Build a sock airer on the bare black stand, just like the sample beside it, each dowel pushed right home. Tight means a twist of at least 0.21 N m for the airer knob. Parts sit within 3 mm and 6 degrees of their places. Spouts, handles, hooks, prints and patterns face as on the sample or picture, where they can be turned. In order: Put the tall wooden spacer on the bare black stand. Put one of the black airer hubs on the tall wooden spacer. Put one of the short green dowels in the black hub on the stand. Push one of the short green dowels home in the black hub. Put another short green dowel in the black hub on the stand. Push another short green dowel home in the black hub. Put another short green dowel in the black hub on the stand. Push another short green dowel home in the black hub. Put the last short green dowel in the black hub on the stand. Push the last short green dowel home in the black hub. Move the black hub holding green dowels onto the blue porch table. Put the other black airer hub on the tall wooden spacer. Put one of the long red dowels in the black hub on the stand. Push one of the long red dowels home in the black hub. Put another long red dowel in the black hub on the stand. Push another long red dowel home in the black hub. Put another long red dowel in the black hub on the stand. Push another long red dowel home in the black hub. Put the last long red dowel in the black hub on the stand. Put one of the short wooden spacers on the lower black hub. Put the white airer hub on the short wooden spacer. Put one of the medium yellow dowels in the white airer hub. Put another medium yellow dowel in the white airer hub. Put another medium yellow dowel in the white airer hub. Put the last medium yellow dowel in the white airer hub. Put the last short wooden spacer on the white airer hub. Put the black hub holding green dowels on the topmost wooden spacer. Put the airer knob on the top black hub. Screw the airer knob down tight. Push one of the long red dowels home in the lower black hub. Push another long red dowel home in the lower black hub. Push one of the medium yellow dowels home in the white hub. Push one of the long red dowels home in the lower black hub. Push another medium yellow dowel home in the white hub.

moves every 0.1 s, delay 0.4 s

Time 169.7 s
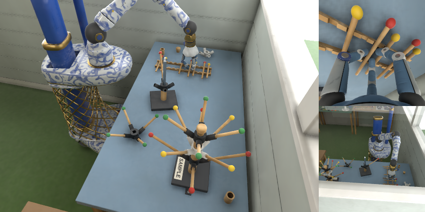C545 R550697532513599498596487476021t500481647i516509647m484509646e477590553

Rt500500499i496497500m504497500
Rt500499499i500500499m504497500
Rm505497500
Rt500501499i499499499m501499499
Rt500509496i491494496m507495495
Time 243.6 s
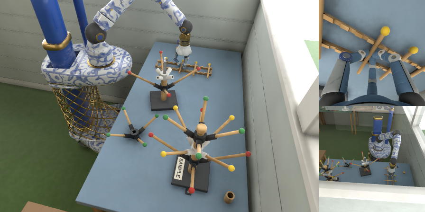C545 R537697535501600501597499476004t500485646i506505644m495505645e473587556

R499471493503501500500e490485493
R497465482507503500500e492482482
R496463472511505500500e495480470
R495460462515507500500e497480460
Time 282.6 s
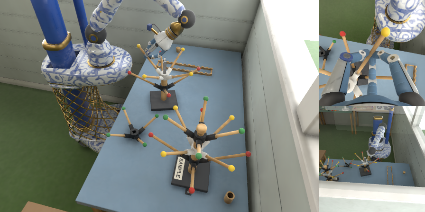C545 R486643478433574505541531586004t500485647i505505645m494505644e464569514

R500500500
hold
R502502498
R505503495500499499500
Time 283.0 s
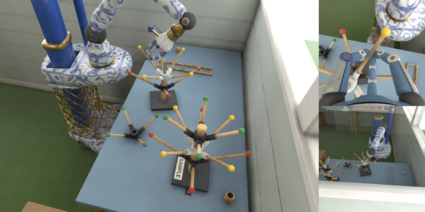C545 R488645477433574505541531586004t500485647i505505645m494505644e465570514

R507505494499499498500
R507506494499499498500
R506505495
R504503496
R502502498
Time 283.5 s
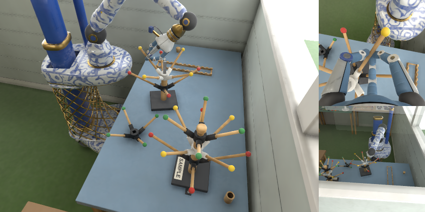C545 R488645476433574505541531586004t500485647i505505645m494505644e466571513

hold
hold
hold
R500500498
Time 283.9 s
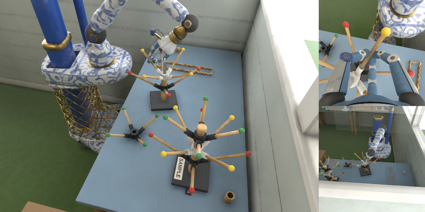C545 R491647474434575504540531586004t500485647i505506645m494506644e468573512

R499499498
R499500499
hold
hold
R500500499501499499500
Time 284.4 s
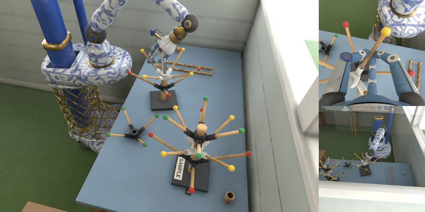C545 R491647474435576504541531586004t500485647i505506645m494506644e468573512

R499500499
hold
R500499499500499500500
hold
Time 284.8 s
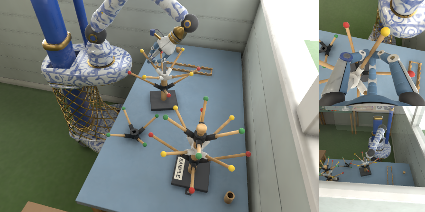C545 R491647474435576503540531586004t500485647i505506645m494506644e467572512

hold
hold
hold
Rt500509496i491494494m508494495
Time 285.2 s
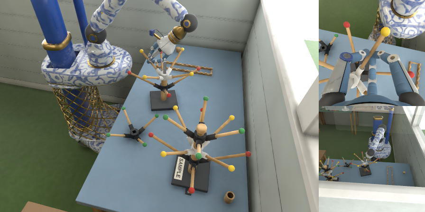C545 R490647473435576503539530587004t500485647i505506645m494506644e467572512

R500500500501499500500t500501500i499500500m501500500
R500500500501500500500t500499500i501500500m499500500
R501500500499501500500t500499500i501500500m499500500
R504496500t500498499i501500499m499500499
R507492500t500498499i502501499m498501499
R508491499t500497499m497501499
R507491499t500499500i506502501m496502501
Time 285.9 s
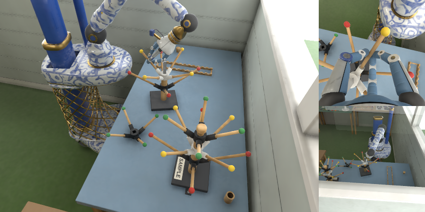C545 R490647473435576503539529587008t500484647i506507646m493507645e467572512

R504494500t500501500i506502501m495502502
Ri506501501m495501502
Ri504501501
hold
